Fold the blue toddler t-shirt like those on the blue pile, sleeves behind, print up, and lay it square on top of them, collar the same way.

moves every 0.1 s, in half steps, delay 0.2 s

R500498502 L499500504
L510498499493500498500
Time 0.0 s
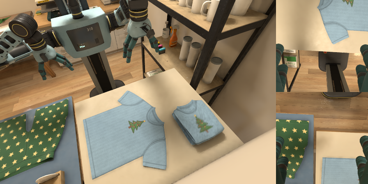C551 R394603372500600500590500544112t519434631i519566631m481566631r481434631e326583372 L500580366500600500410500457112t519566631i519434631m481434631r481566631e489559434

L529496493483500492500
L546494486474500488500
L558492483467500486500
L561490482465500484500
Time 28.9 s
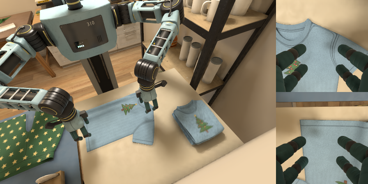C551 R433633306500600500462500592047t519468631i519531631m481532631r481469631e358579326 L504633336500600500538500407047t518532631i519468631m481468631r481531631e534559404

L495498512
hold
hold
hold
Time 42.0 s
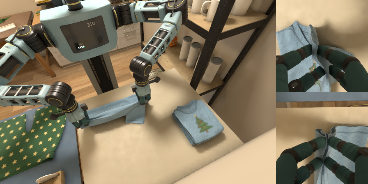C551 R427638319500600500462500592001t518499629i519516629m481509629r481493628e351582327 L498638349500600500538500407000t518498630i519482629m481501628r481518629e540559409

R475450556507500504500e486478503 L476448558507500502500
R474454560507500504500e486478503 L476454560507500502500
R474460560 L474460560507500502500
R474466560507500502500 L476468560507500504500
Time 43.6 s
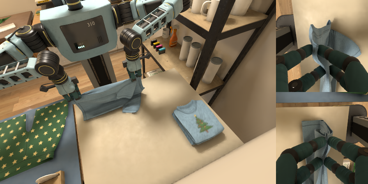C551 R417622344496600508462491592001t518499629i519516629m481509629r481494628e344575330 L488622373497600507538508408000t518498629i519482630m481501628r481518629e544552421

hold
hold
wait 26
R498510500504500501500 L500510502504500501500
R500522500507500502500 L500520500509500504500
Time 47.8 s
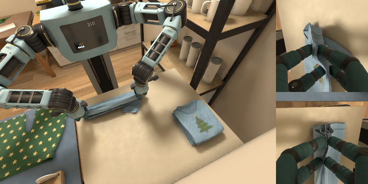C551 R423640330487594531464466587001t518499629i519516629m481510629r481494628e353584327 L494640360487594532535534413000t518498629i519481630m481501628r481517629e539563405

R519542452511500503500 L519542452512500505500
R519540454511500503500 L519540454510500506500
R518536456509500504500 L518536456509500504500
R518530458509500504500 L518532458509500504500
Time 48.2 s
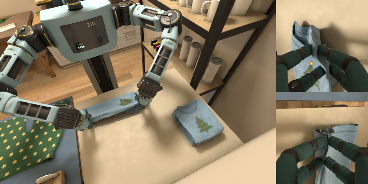C551 R426647322484591539465458584001t518499629i519516630m481510629r481494628e361587325 L497647351484591539534542416000t518497629i519481630m481501628r481517629e534569398

R515524463507500504500 L515526463507500502500
R514520467505500503500t500524483 L514520467507500502500
R511514472505500503500 L511514472
R509510479 L509510479504500501500
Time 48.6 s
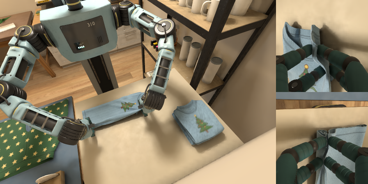C551 R428652315482588544466452581001t518499629i519516630m481510629r481494628e370589325 L500652345482588544533548419000t518497629i519481630m481501629r481517629e527575391

R505504488502500501500
R503502495
hold
hold
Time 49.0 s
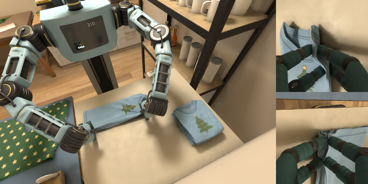C551 R430654312481587546467450580001t518499629i519516630m481510629r481494628e375590325 L502654341481587546533550420000t518497629i519481630m481501629r481517629e522578387

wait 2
Rt500519486i500465479m500469479r500527480 Lt500480486i500535480m500529476r500468482
Rt500500497i500483493m500488493r500508495 Lt500501497i500518493m500506493r500485494
Rt500476502i500508500m500514501r500482502 Lt500527502i500494500m500477502r500508501
Rt500468502i500518501m500524502r500472503 Lt500532502i500484501m500466502r500517502
Rt500467502i500524503m500528503r500469503 Lt500534501i500478502m500463502r500521502
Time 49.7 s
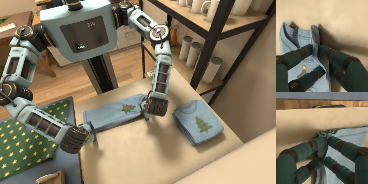C551 R430654312481587546467450580002t518497629i519515629m481510629r481493628e376590325 L502654341481587546533550420001t518500629i519483629m481499628r481517629e521578387

Rt500483501i500516502m500518502r500481502 Lt500519500i500485502m500477501r500515502
Rt500488501m500507501 Li500494501m500491500
Rt500491501i500501500m500501500r500492501 Lt500507501m500499500r500506501
Rt500490501r500491501 Lr500506501
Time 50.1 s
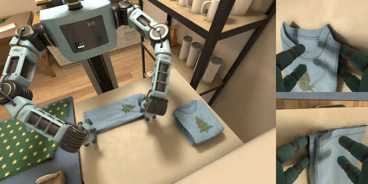C551 R430653312481587546467450580048t518470630i519534631m481534631r481470630e376590325 L501653342481587546533550420049t518531630i519466631m481465631r481531630e521578387

Lt501507501r500507501
Rt500489501r500490501 Lr500508501
Rt500488501r500489501 Lt501508501
Rt500487501r500488501 Lt500508501r500509501
Rt500487500r500488501 Lt500509501
Rt500487500r500487501 Lr500510501
Rt500487500
Rr500487501 Lt500509500r500510500
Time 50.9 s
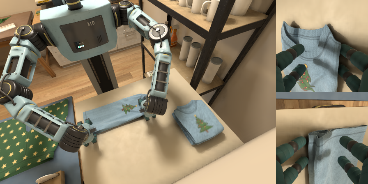C551 R430653312481587546467451580051t518467631i519534631m481534631r481468631e376590325 L501653342481587546533549420051t519533631i519466631m481465631r481532631e521578387

R501508498t500487501 L501506498r500510500
R501506496r500486500 L501504498t500509500
R501506496 L503502495t500509501r500510500
R502504493r500487500 L504502493r500510500
R502502491r500488500 L504498491
R503498489 L506496490
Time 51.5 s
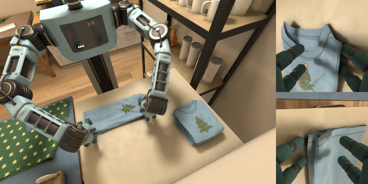C551 R430653312481587545467451581053t518465631i519534631m481534631r481466631e376590325 L501653341481587546533549419053t519535631i519466631m481465631r481534631e521578387

R505494488t500495500i500498500m500498500r500495500 L505492488t500498500i500506499m500506500r500496500
R505486488500500500500t500508499i500488498m500488498r500512499 L505484488500500500500t500488498i500516497m500516498r500482498
R505478488496500499500t500520496i500475493m500475493r500529494 L503474489496500499500t500478495i500529492m500528493r500467493
R504464493491500496500t500531492i500462485m500462485r500544485 L502462491491500496500t500500499i500496500m500496500r500499500
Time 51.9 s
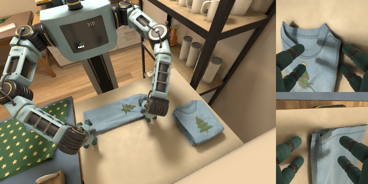C551 R431652310481587546467451580057t518461632i519534631m481534631r481460631e377589325 L502652339481587546533550420056t519538632i519466631m481466631r481539631e520578386

R501454496486500493500t500497500i500509501m500509501r500496500 L501454496486500495500t500507501
R500448500483500492500t500487503r500482504 L500448502482500492500
R496444507479500491500 L498444509477500491500r500509501e539444533
R493438520475500490500 L495440520472500489500
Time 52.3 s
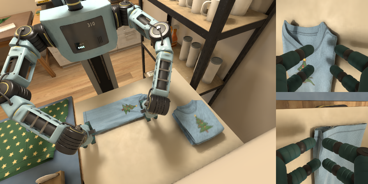C551 R432648308483589542466454582008t518483627i519507624m481507624r481491624e376587324 L503647337483589543534546418038t519530630i519476630m481475630r481525630e522575387

R487436536470500487500 L488436534470500487500
R480436551467500486500 L480436551468500488500
R474440560465500486500 L475438562466500488500
R472446567467500486500 L470444570468500488500
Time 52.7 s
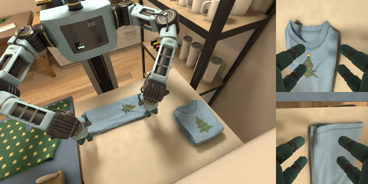C551 R431639310488595530464468588051t518466631i519533631m481533631r481467631e367583323 L503639339488595530536532412051t519534631i519467631m481466631r481534631e530565394

R472452569470500487500e430472516 L470452570468500488500
R473460565474500488500 L471460565473500490500
R476470558479500491500 L476470558477500491500
R482480544484500494500 L482478544484500494500
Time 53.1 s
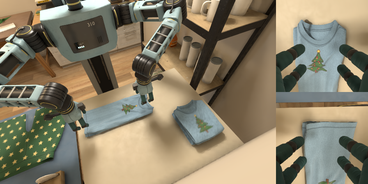C551 R427630319496599511462488592052t518466631i519534631m481533631r481466631e354578326 L499629348496599511538512408051t519534631i519467631m481466631r481534631e538556407

R489490528 L489488528
hold
hold
hold
